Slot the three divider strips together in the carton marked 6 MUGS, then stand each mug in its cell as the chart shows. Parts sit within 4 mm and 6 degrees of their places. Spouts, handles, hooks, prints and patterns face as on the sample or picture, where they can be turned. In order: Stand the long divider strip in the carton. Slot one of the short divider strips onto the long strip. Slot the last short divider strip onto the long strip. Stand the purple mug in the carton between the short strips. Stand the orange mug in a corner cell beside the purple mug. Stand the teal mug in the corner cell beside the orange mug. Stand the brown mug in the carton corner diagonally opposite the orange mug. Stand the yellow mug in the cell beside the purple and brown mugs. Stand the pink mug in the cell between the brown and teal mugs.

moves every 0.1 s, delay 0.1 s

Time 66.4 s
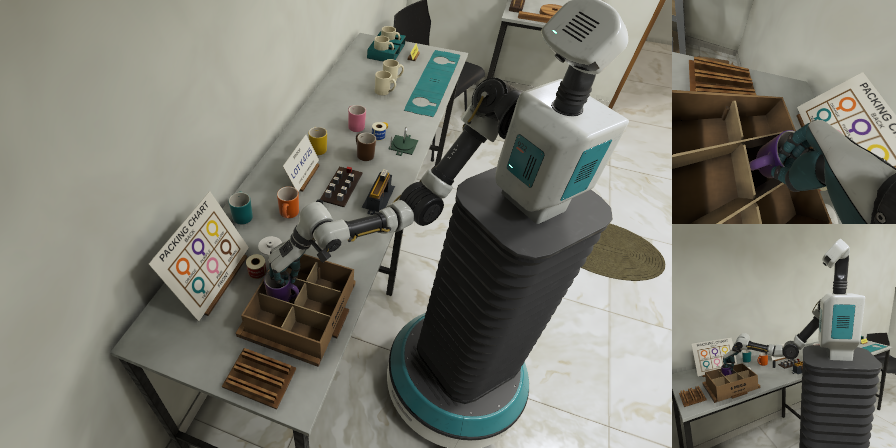C547 R465779459504600503408505462000t518536625i521552621m505549616r490540566l479539560e559736495

R502512500
hold
hold
R501497499
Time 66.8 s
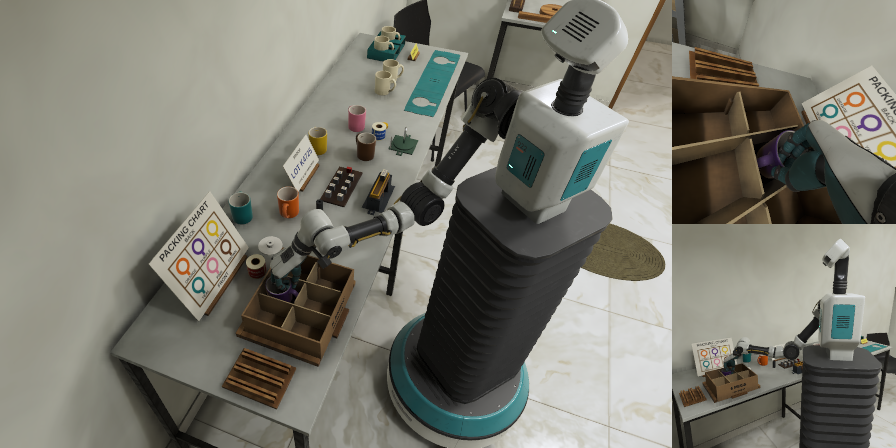C547 R465784459504600503408505462000t518536625i521552621m505549616r490540566l479539560e560737495

hold
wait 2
R501497500
R501496500
hold
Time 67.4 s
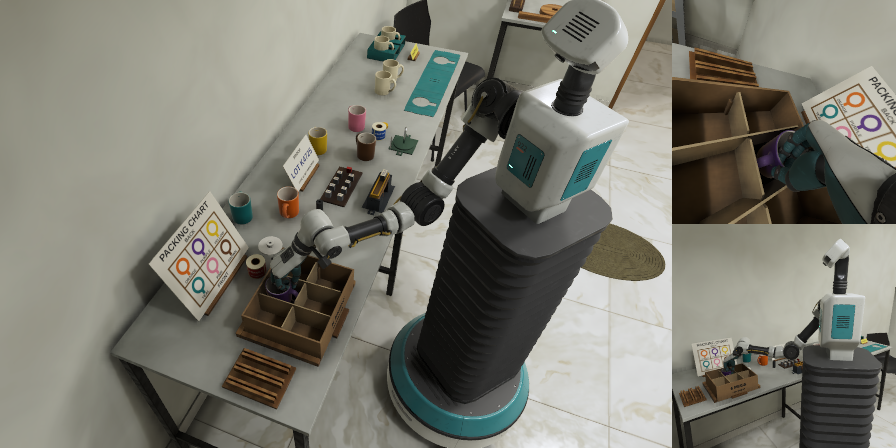C547 R465784459504600503408505462000t518536625i521552621m505549616r490540566l479539560e560737495

hold
hold
R502502500t497504499i499492496m500495497
R502506501500499500500t499500500i500499500m500499500
R502505501t500498500i500502501m500502501
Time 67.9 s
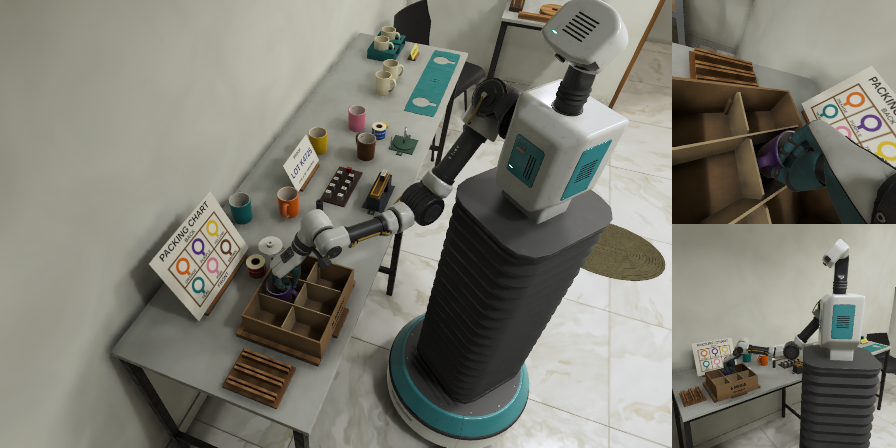C547 R465784459504600503408505462000t518534626i521551621m505548616r490540566l479539560e560737495

Rt500499499i500504501m500504501
hold
R501498499i500502500m500501500
R501491499i501500500m500497499
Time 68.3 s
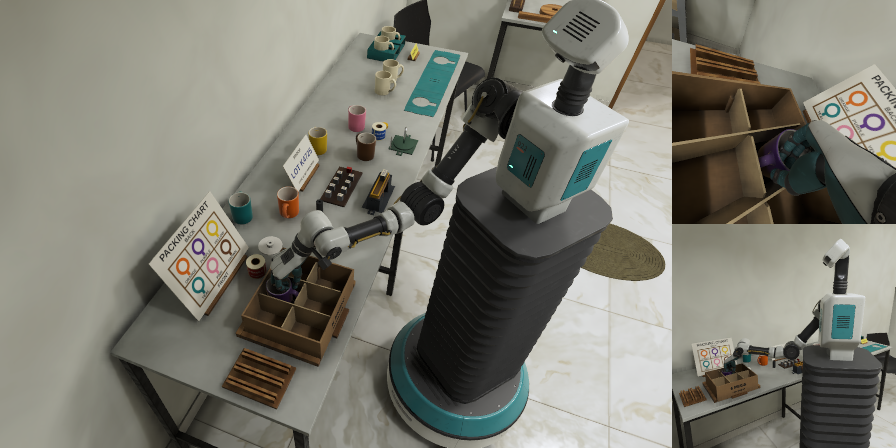C547 R465786460504600503408505461005t518533625i521555621m505551617r490540566l479539560e560737496

R501481499i500497499
R502469500500501500500i500495499
R501461504500503500500m500499500
R500465519500510500500t500497500i500500501m500503503
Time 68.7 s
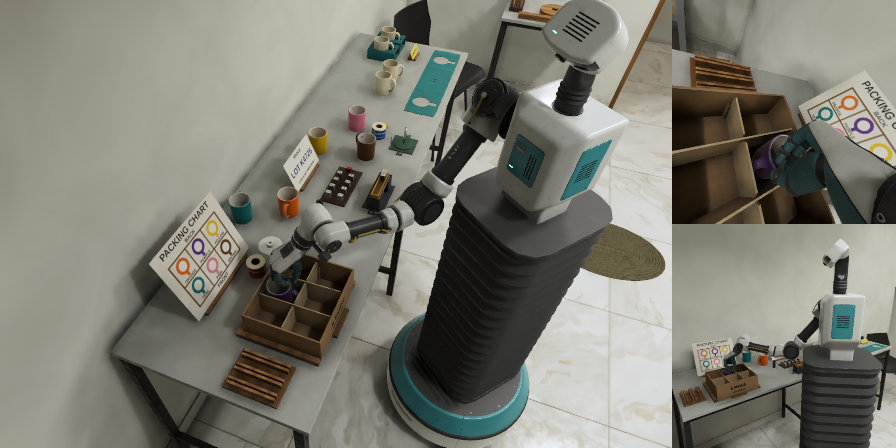C547 R465777460504600503407505462002t517532625i521551621m505548616r490540566l479539560e560737495

R498475536500518500500t499498500i501506503m501508506
R498488547500523500500t498499500i502508504m501510507
R497494552500526500500t498501499i502508503m501509505
R498498553500526500500m501506503
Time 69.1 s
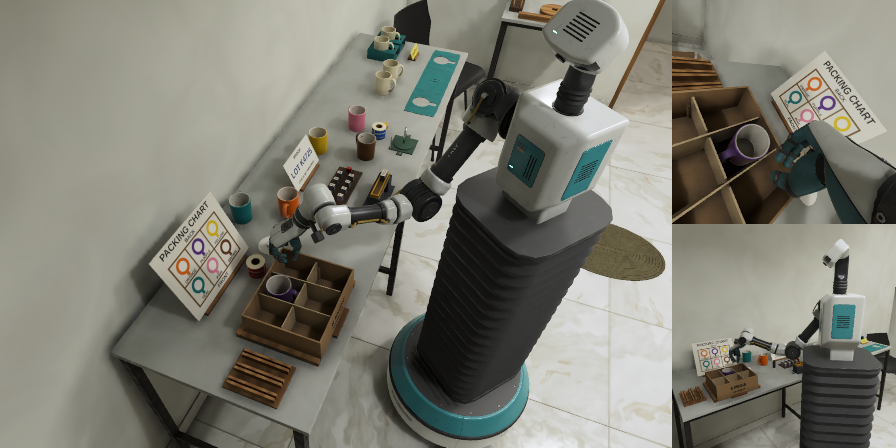C547 R464768475504600501401505488011t516531625i523557624m505557623r490540566l479539560e559738501

R498498553500527500500i501503501
R498499553500527500500
R497498552500527501500
R498499553500527500500
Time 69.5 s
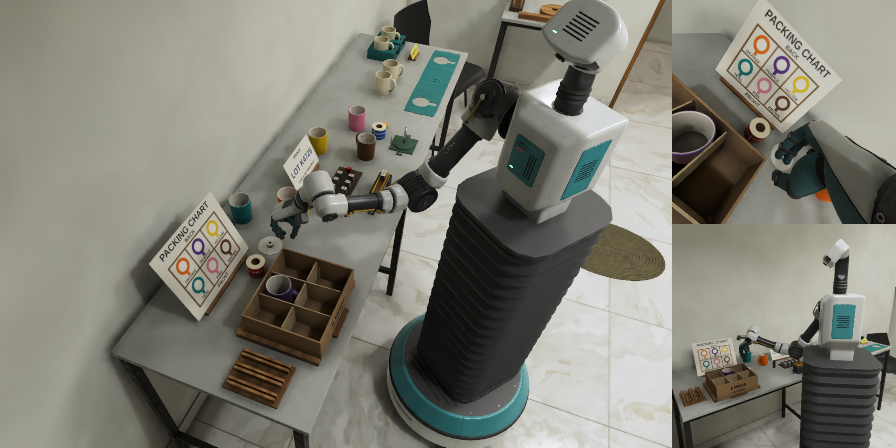C547 R463768498504600499404504527014t515532624i524561625m506561625r490540566l479539560e559741512

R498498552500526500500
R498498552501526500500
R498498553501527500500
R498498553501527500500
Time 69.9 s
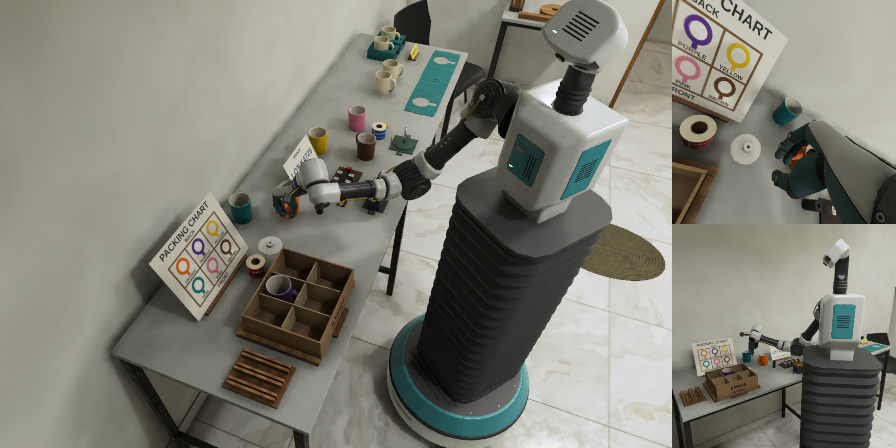C547 R461769520503600497421504561015t515532624i524561626m506561625r490540566l479539560e556740524

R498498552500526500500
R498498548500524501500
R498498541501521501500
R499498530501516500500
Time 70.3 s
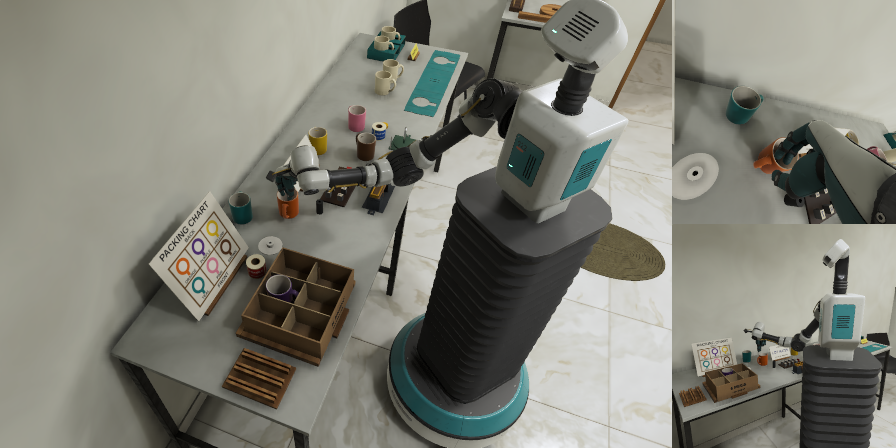C547 R460769541502600496448504585015t515532624i524561626m506561625r490540566l479539560e552736534

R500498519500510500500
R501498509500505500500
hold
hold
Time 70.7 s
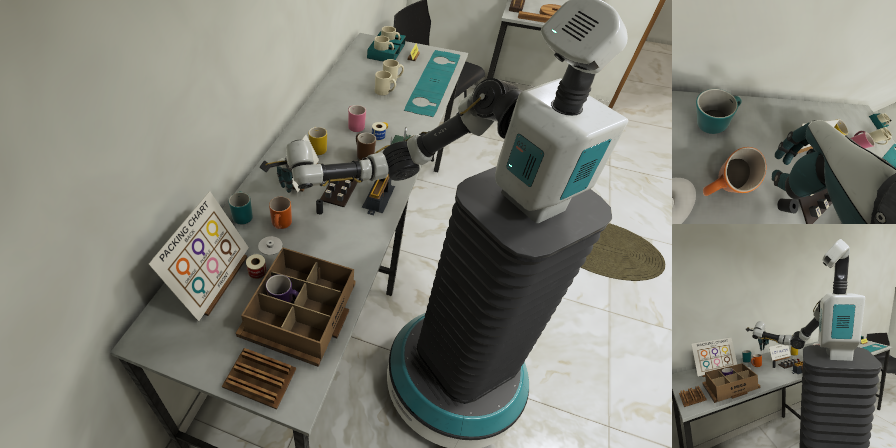C547 R459769549501600496460504592015t515532624i524561626m506561625r490540566l479539560e549733537

hold
R499501493t500495500i500506500m500506501
R496504486
R494507479m500505500
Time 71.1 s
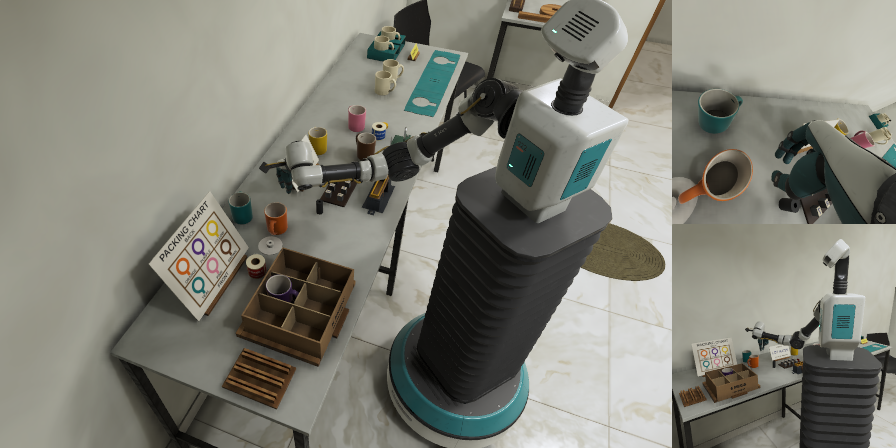C547 R459770547501600496460504592020t515529624i524564625m506564625r490540566l479539560e549733536

R492509475501500500500t500498500
R491510472
R492511473
R496511483
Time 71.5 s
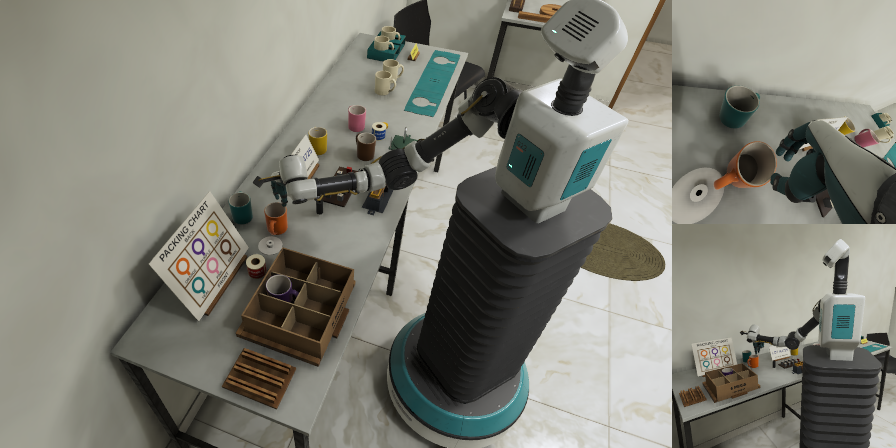C547 R455774537502600497460504592026t515527624i524567626m506567625r490540566l479539560e545731526

R499511493
R501506499
hold
hold
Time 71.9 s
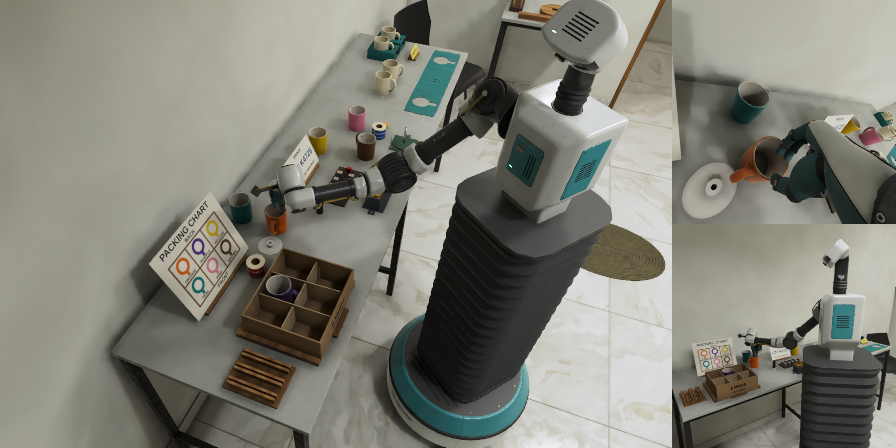C547 R454778534502600497460503592026t515527624i524567626m506567625r490540566l479539560e544730521

hold
R501493499
R500489497
R496491490
R494497484500501501500
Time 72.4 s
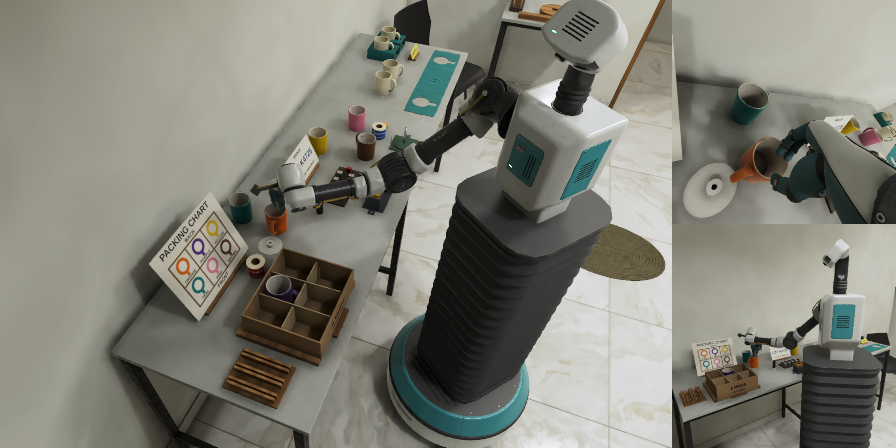C547 R454776533502600497460503592026t515527624i524567626m506567625r490540566l479539560e544730521

R495503487
R499506494
R501504499
hold
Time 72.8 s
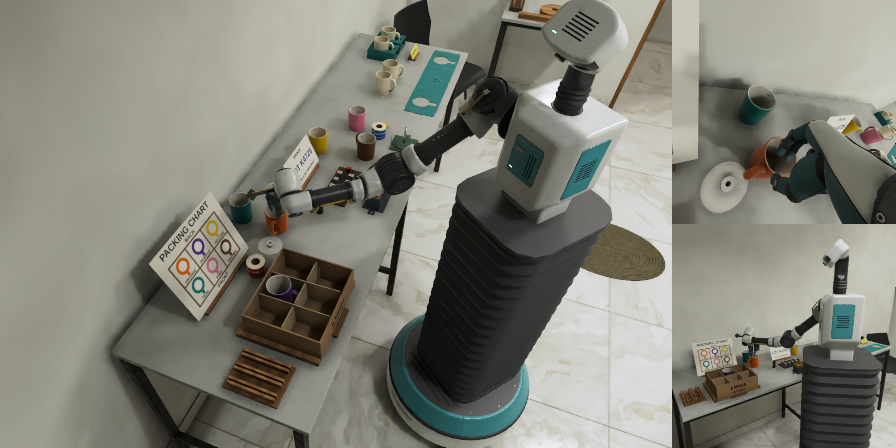C547 R451778529501600497461503592026t515527624i524567626m506567625r490540566l479539560e542727516

hold
hold
hold
R501500499500501500500
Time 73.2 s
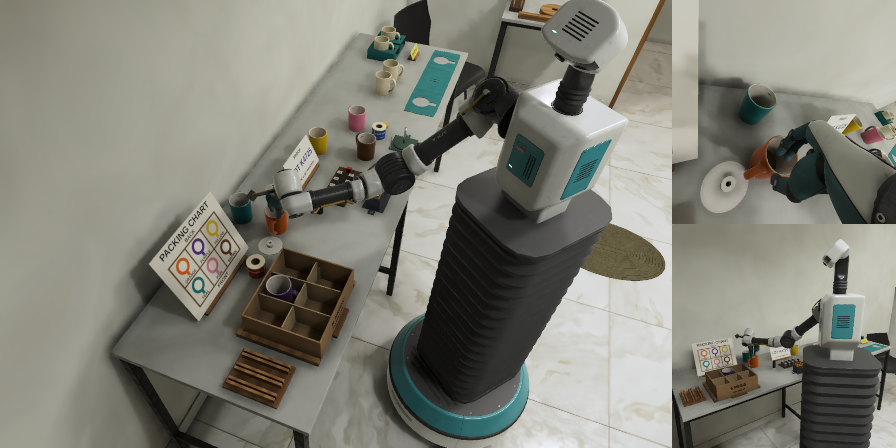C547 R451778529501600497461503592026t515527624i524567626m506567625r490540566l479539560e542727516

R501503499
R501504499
R502504499
R502503500
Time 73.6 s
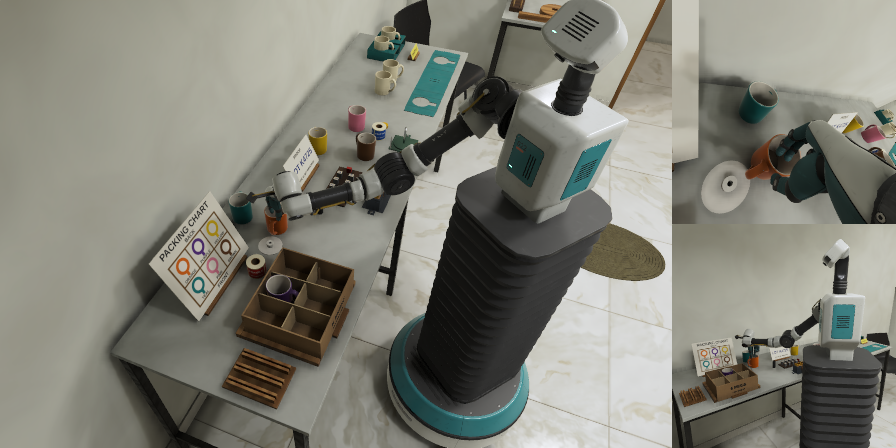C547 R451780528501600497462503592026t515527624i524567626m506567625r490540566l479539560e542727516

R502504500
R501504500
R501504499
R501503500
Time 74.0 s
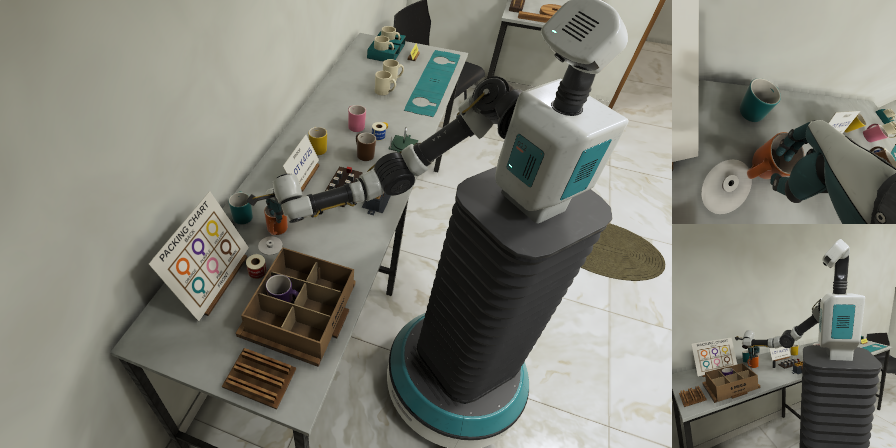C547 R451783529501600497462503592026t515527624i524567626m506567625r490540566l479539560e541727515

R502503500
R502503500
R502503500
R501501499
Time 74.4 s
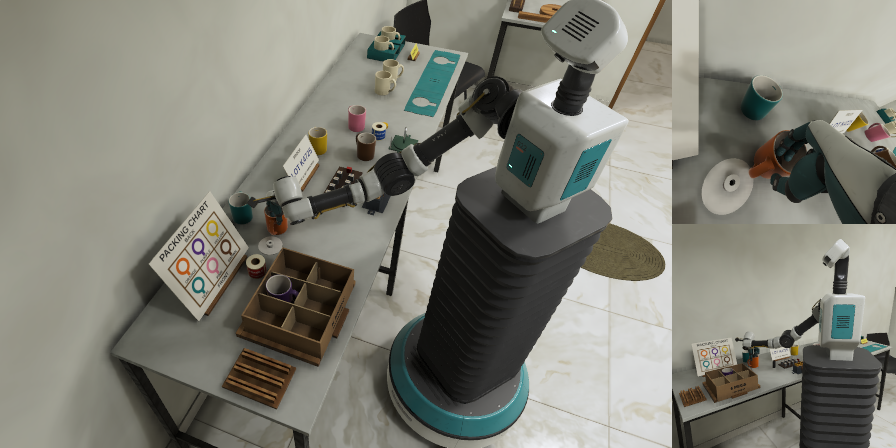C547 R451785529501600497462503592026t515527624i524567626m506567625r490540566l479539560e541726515

R501499499500500500500
hold
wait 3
R502498501
hold
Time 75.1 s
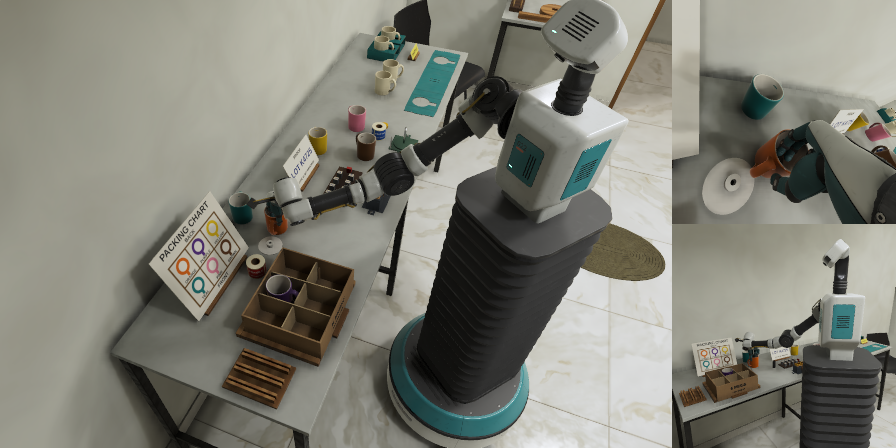C547 R451786528501600497462503592026t515527624i524567626m506567625r490540566l479539560e541726515

hold
hold
Rt502516499i498492500m498490499
Ri497484495m498485493
Ri498484495m499485493
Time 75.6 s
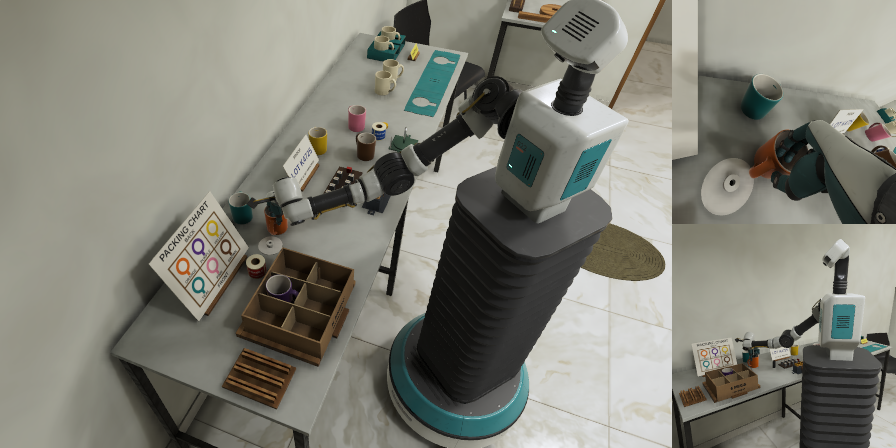C547 R451786529501600497462503592015t516533624i523563626m505562625r490540566l479539560e541726515

Rt501516497i498484493m500485491
Rt501520495i499485493m501486491
Rt501525492i499485492m501487490
Rt501530488m502489491
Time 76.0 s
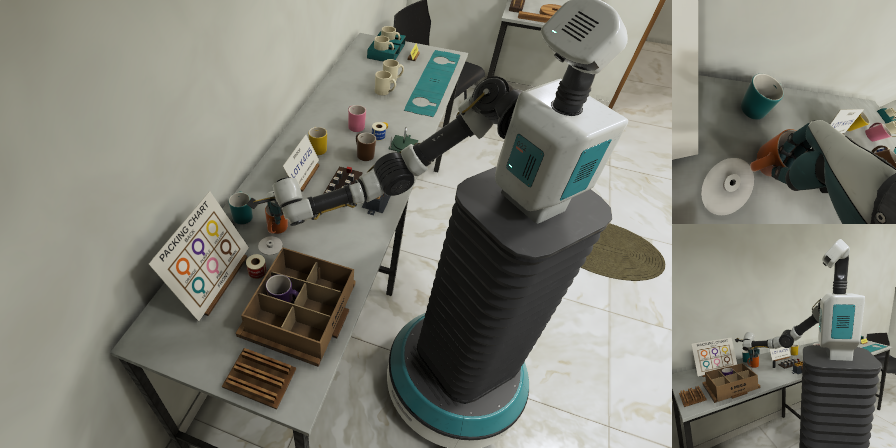C547 R451786529501600497462504592000t518536626i522553622m504550618r490540566l479539560e541726515

Rt498530488i496486492m501490492
Rt496531487i494491495m501489492
Rt495532485
hold
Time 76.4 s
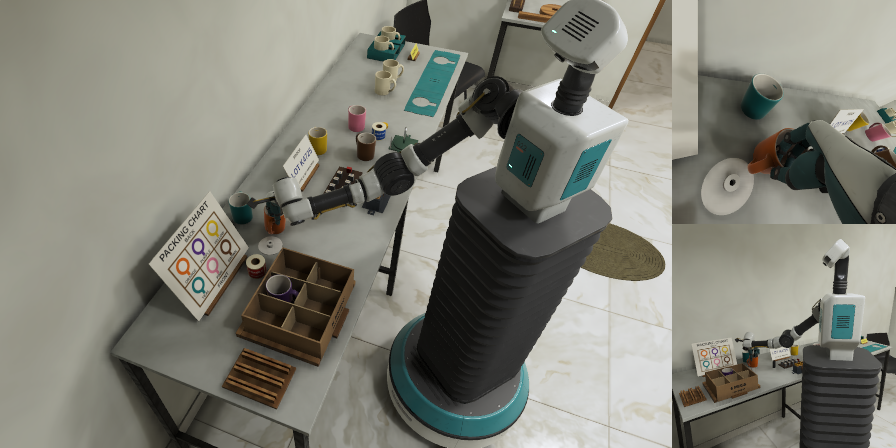C547 R451786529501600497462504592001t517535626i525551622m504550617r490540566l479539560e541726515

hold
hold
hold
hold
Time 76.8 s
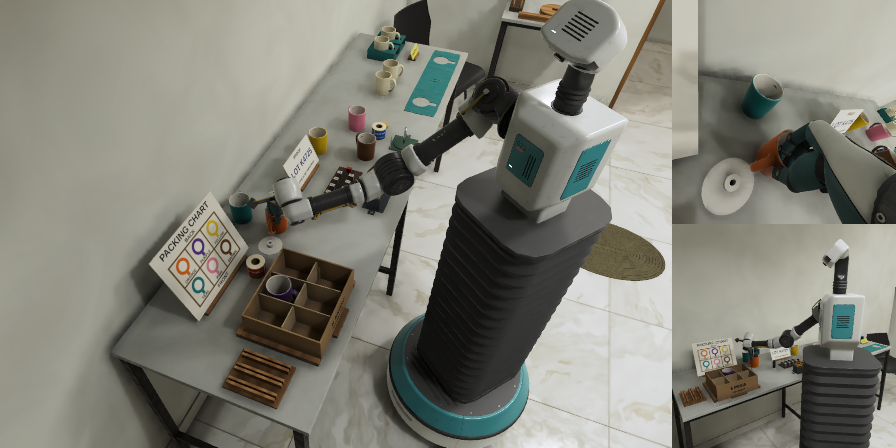C547 R451786529501600497462504592000t516536625i523552622m504549616r490540566l479539560e541726515

R502496499
hold
hold
hold
R501488500
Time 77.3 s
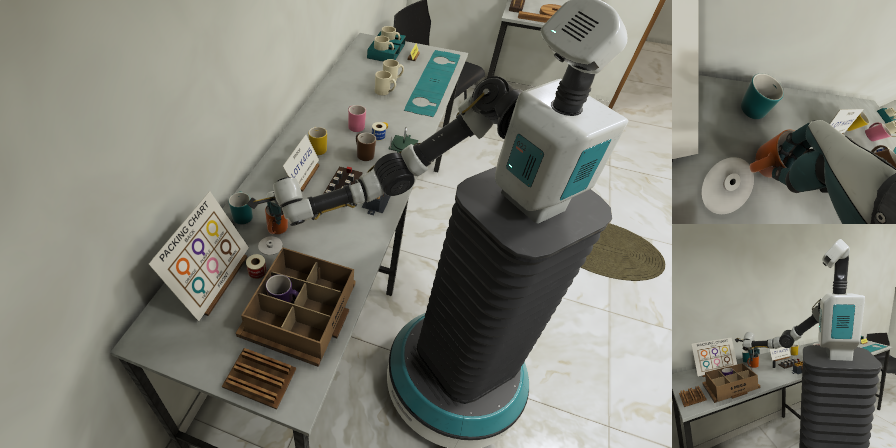C547 R451786529501600497462504592000t516536625i523552622m504549616r490540566l479539560e541726515

R501478500
R501465500
R502456499
R502447498
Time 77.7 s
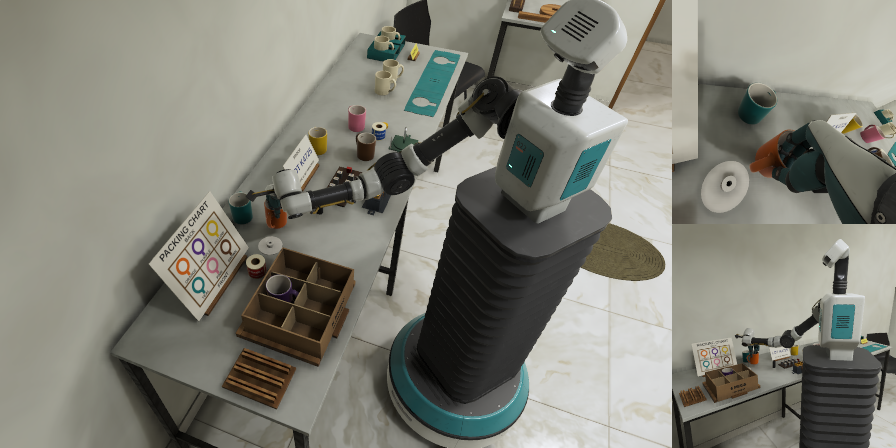C547 R451776529501600497462504592000t516536625i523552622m504549616r490540566l479539560e542727516

R503445494501497500500
R505456479501488499500
R508472462500479499500
R510487450500473499500
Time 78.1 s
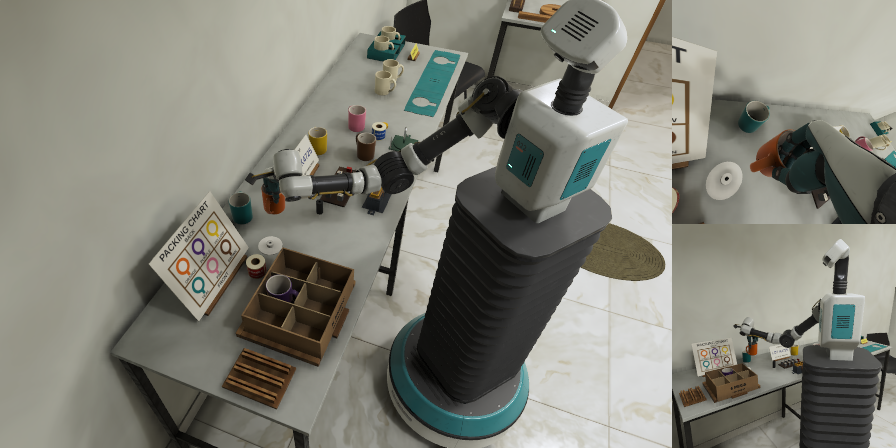C547 R453757520502600497447504585000t516536625i523552622m504549616r490540566l479539560e542728515

R510495447501471499500
R511498446501470499500
R510498447501470500500
R510498447501469500500
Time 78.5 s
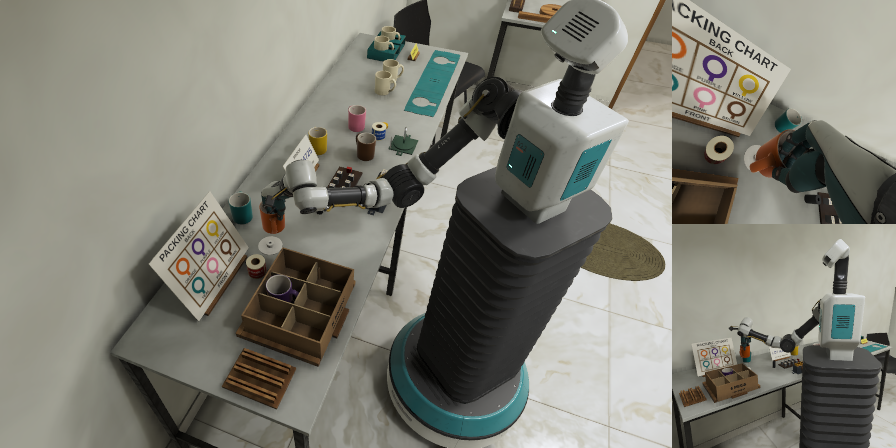C547 R456756501504600499420504560000t516536625i523552622m504549616r490540566l479539560e547731508

R511498446500469500500
R511498446500470500500
R511498447501471500500
R510497451501473500500
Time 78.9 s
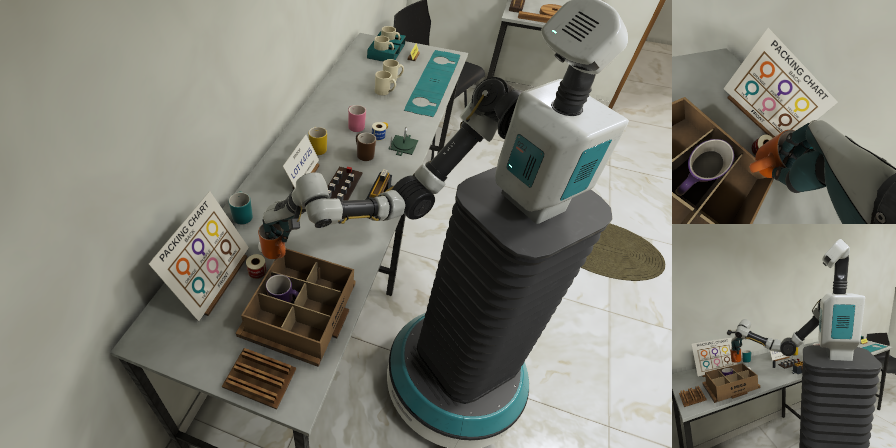C547 R460756478504600503402504520000t516536625i523552622m504549616r490540566l479539560e553733498

R508497457500476500500
R506497468500481500500
R505498479500488500500
R504497490500494501500
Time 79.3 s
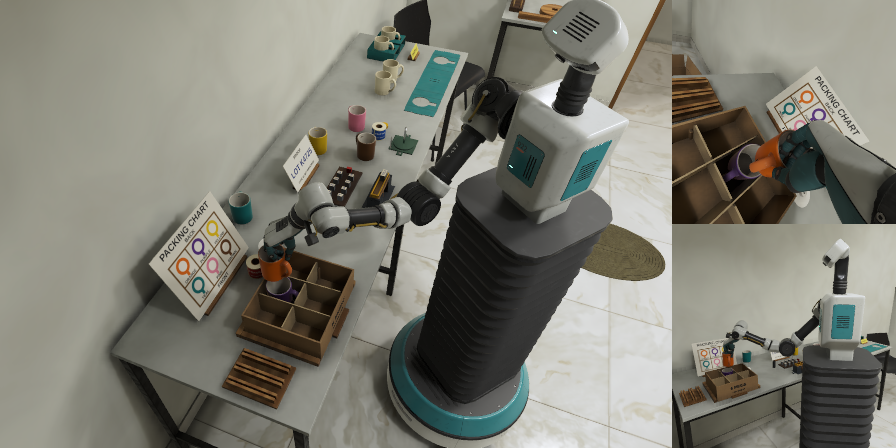C547 R462756462504600505401505488000t516536625i523552622m504549616r490540566l479539560e556731490

R502497497
hold
hold
hold
hold
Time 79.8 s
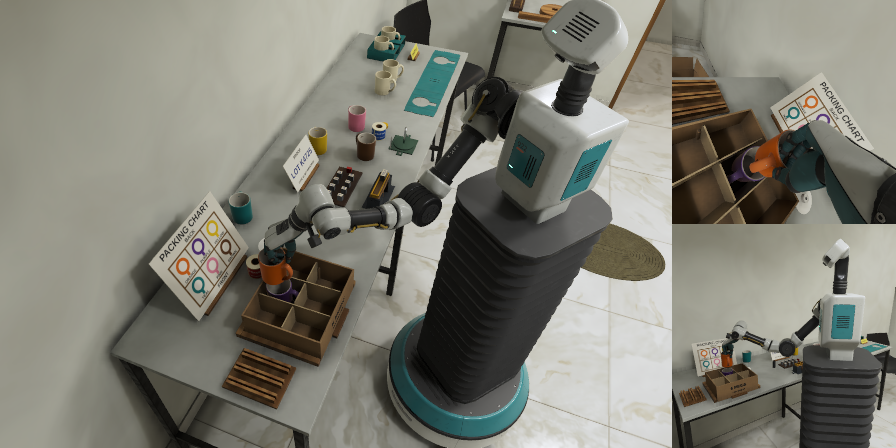C547 R463756461503600505401504485000t516536625i523552622m504549616r490540566l479539560e556731489

R501498500
hold
R502498499
hold
hold
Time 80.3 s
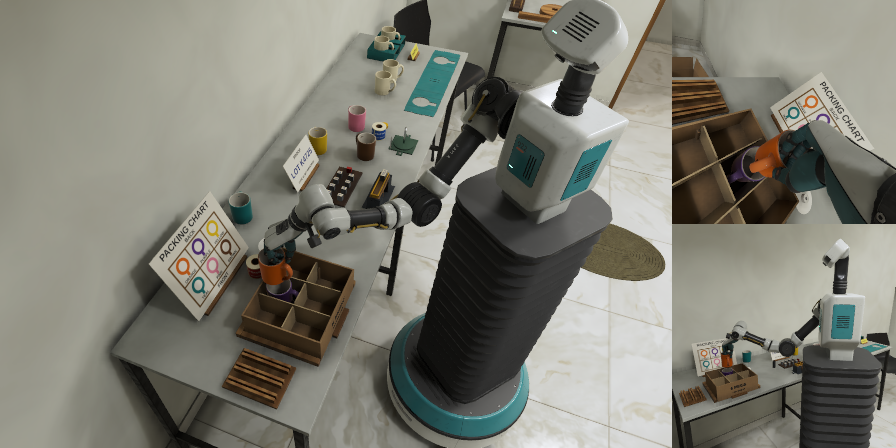C547 R463756461503600505401504485000t516536625i523552622m504549616r490540566l479539560e556731489

hold
B501497505
B505490519
R500498501 B511482537
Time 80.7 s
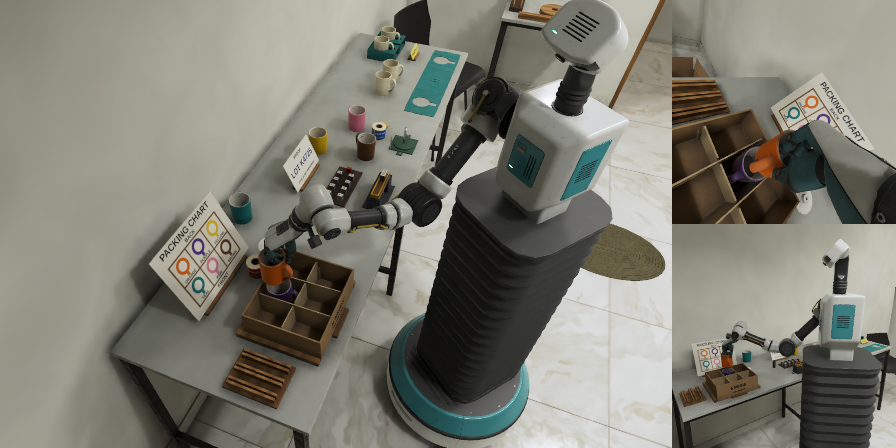C547 R463756460503600505401504485000t516536625i523552622m504549616r490540566l479539560e556731489

B515477549
B515476549
B512480540
B506488523
